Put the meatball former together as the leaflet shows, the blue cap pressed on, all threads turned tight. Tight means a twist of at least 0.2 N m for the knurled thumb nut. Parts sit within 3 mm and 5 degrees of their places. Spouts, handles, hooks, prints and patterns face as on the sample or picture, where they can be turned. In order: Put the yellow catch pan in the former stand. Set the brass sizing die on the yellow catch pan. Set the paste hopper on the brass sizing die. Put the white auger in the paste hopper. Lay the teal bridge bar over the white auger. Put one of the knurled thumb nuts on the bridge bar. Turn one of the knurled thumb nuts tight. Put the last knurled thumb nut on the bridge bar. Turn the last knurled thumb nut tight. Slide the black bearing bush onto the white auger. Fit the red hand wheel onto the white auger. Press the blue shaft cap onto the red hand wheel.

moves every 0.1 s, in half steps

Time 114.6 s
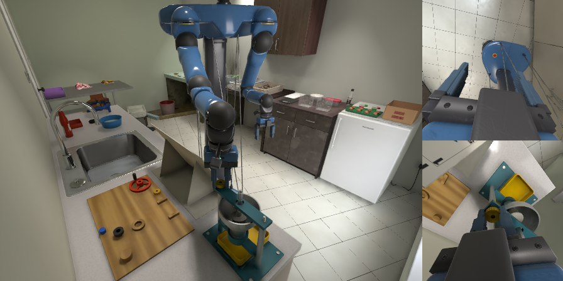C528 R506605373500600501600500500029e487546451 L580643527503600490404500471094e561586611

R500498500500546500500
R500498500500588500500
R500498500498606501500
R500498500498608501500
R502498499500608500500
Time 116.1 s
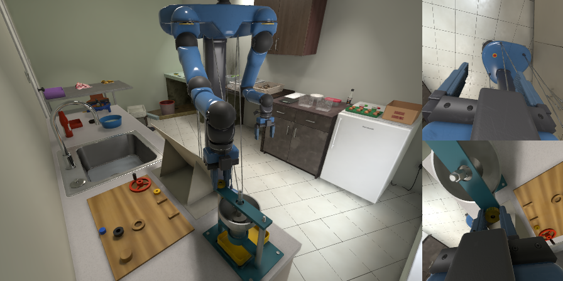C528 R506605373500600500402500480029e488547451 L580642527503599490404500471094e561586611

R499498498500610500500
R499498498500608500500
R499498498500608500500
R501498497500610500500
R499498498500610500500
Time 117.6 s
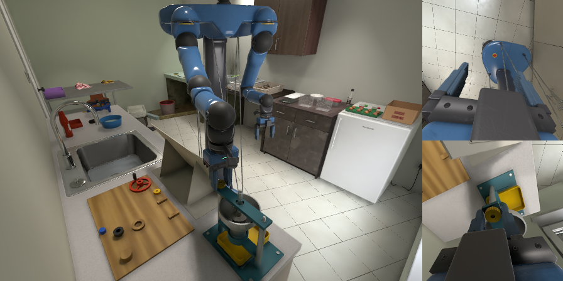C528 R506605373500600500590500543039e488546451 L580643527503600490404500471094e561586611

hold
hold
hold
R500500500500454500500
R500500500500408500500
R500500500500392500500
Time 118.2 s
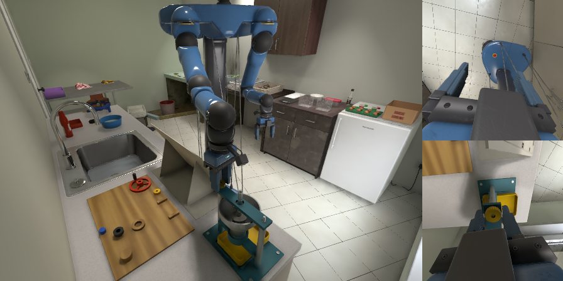C528 R506605373500600501563500578039e488545450 L580643527503600490404500471094e561586611

R501500502500390500500
R501500502500390500500
R498500501500390500500
R498498501500392500500
R500498500500392500500
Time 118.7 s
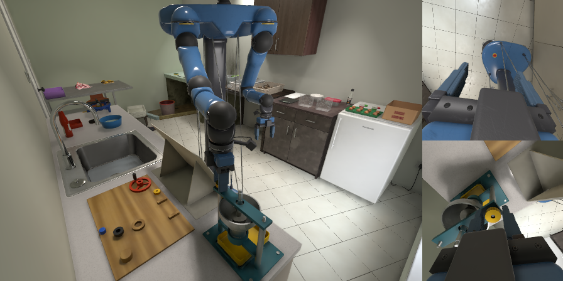C528 R506605373499600500464500593039e488546451 L580643527502600490404500471094e561586611

R500498500500390500500
R500498500500390500500
R500500500500392500500
R500500500500390500500
R500500500500390500500
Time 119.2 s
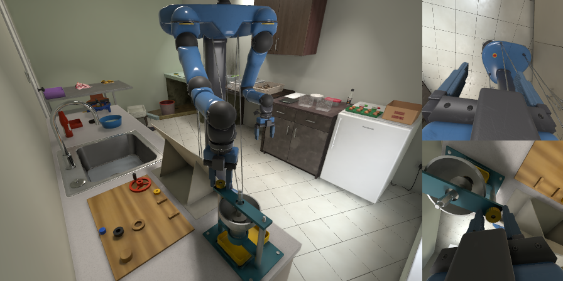C528 R506605373500600499401500515039e488547451 L580643527502600490404500471094e561586611

R498500501501392502500
R498500501501392502500
R500498500500390500500
R500498500500390500500
R501500502500390500500
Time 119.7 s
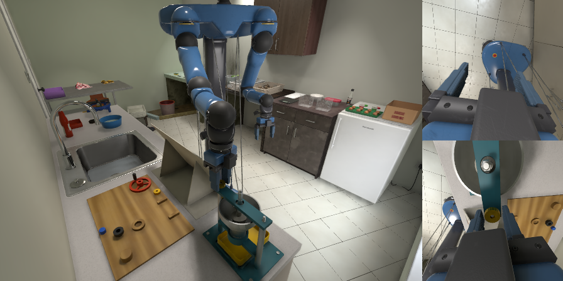C528 R506605373500600499437499423039e488547451 L580643527502599490404500471094e561586611

R501500502500390500500
R500498500500392500500
R500498500500392500500
R500500500500390500500
R500500500500390500500
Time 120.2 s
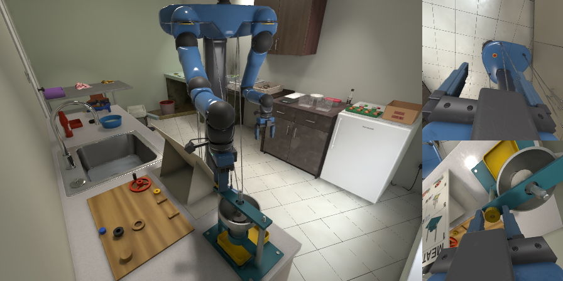C528 R506605373501600500535499407039e487547451 L580643527503599490404500471094e561586611

R500498500500392500500
R500498500500392500500
R500500500500390500500
R500498500500390500500
R501498502500398500500
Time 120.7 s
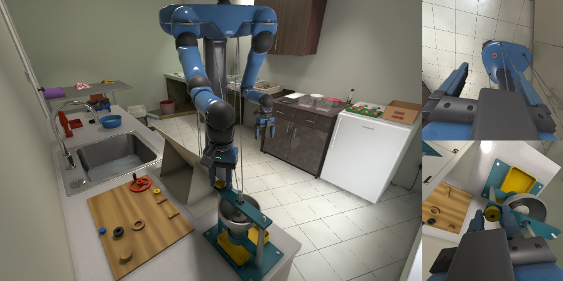C528 R506605373500600500598500483039e487546450 L580643527503600490404500471094e561586611

R501500502500438500500
R500500500500478500500
hold
R500498500500500500494
hold
R500500500500502500494
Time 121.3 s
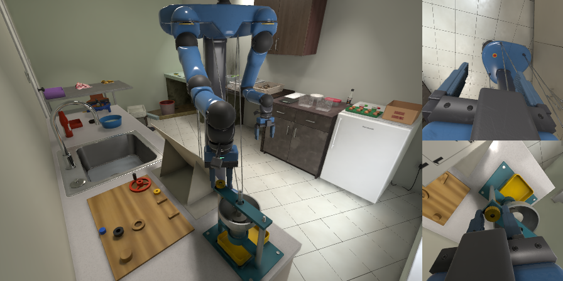C528 R506605373500600501600500502037e488545450 L580643527503599490404500471094e561586611

hold
R500500500500500500494
hold
R501500502499500498494
hold
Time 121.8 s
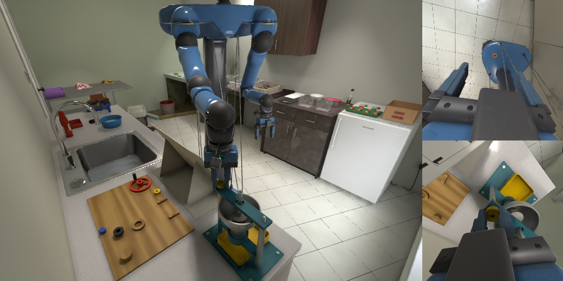C528 R506605373500600500600500501027e487546450 L580643527503600490404500471094e561586611

R501500502500508500494
R501500502500546500500
R501500502500588500500
R501500502500606500500
R501500502500608500500
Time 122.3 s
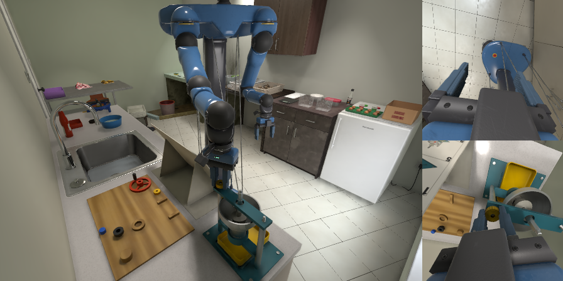C528 R506605373500600500585500448027e487546451 L580643527503600490404500471094e561586611

R503500501500608500500
R503500501500610500500
R503500501500610500500
R502500499500610500500
R502500499500608500500
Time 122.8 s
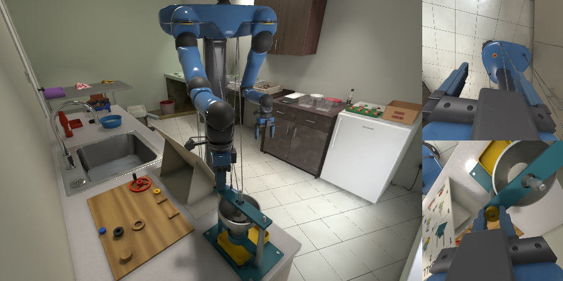C528 R505605373500600500498500400027e487547451 L580642527503599490404500471094e561586611

R502500499500608500500
R502500499500610500500
R504500498500610500500
R503500496500610500500
R501500497500610500500
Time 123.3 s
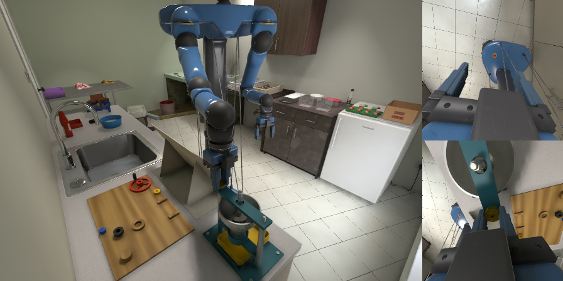C528 R506605373500600499413500451027e488547451 L580642527503599490404500471094e561586611

R501500497500610500500
R501500497500610500500
R501500497500608500500
R501500497500608500500
R500500496500610500500
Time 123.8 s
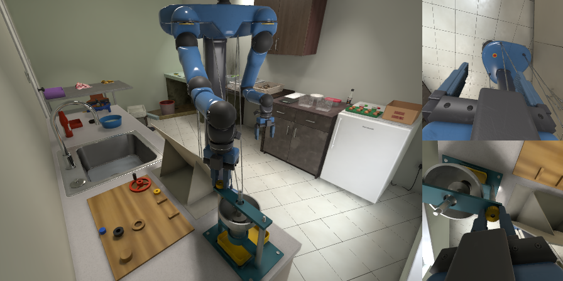C528 R506605373499600500414500551027e488547451 L580642527503599490404500471094e561586611

R498500496500610500500
R499500498500610500500
R499500498500610500500
R499500498500610500500
R499500498500610500500
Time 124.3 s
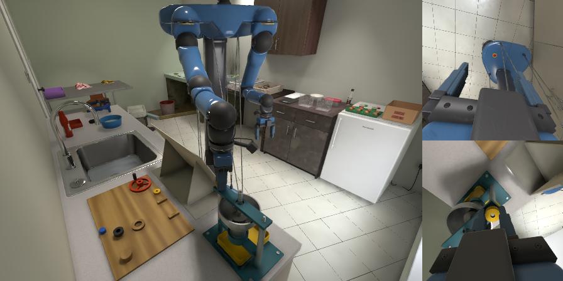C528 R506605373500600501501499600027e488546451 L580643527502599490404500471094e561586611

R497500499500608500500
R497500499500608500500
R498500501500610500500
R498500501500602500512
R498500501500564500500
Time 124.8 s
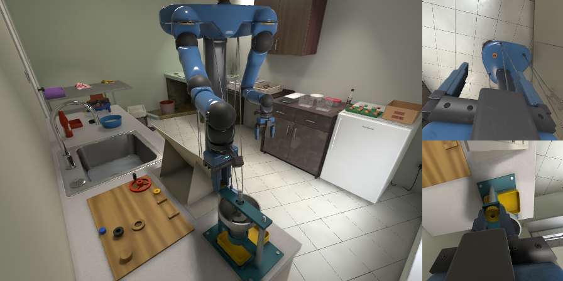C528 R506605373500600501586499552027e488546450 L580643527502600490404500471094e561586611

hold
hold
hold
R502500499500500500500
hold
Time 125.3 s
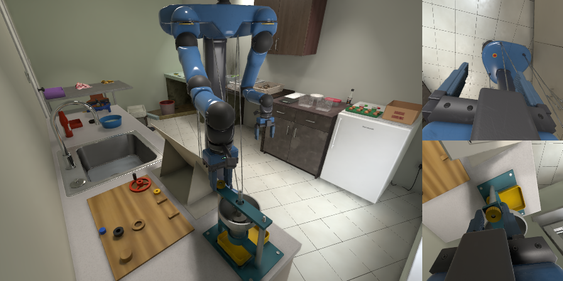C528 R506605373500600501590499543039e487545450 L580643527503599490404500471094e561586611

hold
R501498502
hold
hold
R500500500500454500500
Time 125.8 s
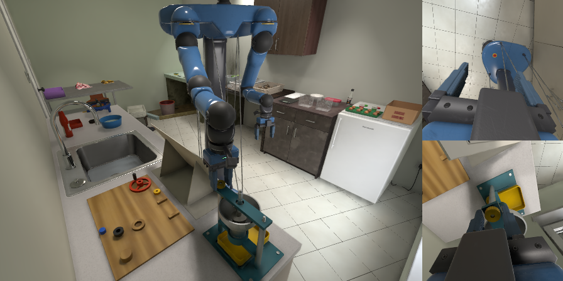C528 R506605373500600501590500543039e488546451 L580643527503599490404500471094e561586611

R500500500500408500500
R500500500500392500500
R500500500500390500500
R498498501500390500500
R498498501500390500500
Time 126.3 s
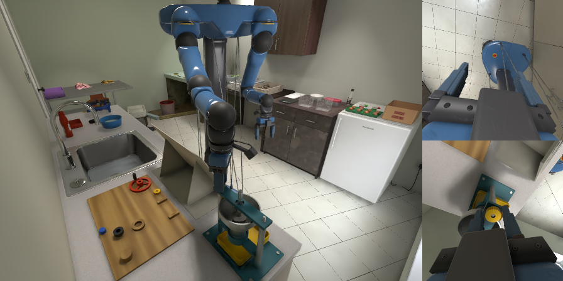C528 R506605373500600500515500599039e488545450 L580643527502600490404500471094e561586611

R500500500500390500500
R500500500500392500500
R500498500500392500500
R500500500500390500500
R500500500500390500500
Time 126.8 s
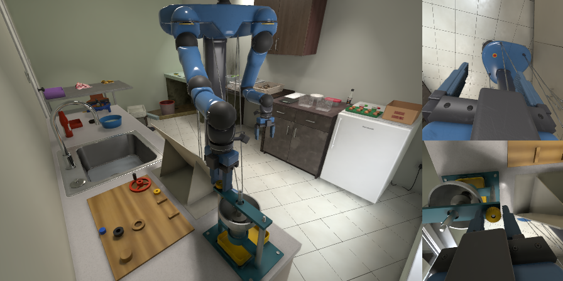C528 R506605373499600500422500563039e488546451 L580643527502600490404500471094e561586611

R500498500500390500500
R500498500500392500500
R498500501500392500500
R499500503500390500500
R501500502501390502500
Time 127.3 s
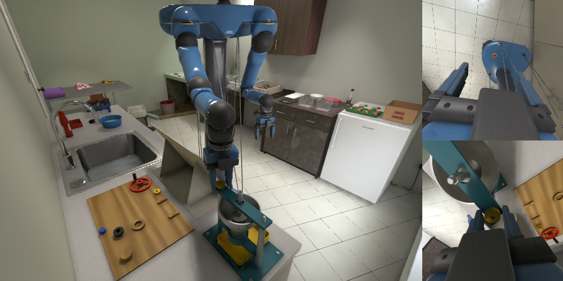C528 R506605373500600499407500464039e487547451 L580643527502600490404500471094e561586611

R500500500501390502500
R500498500500390500500
R500498500500392500500
R500500500500392500500
R500500500500390500500
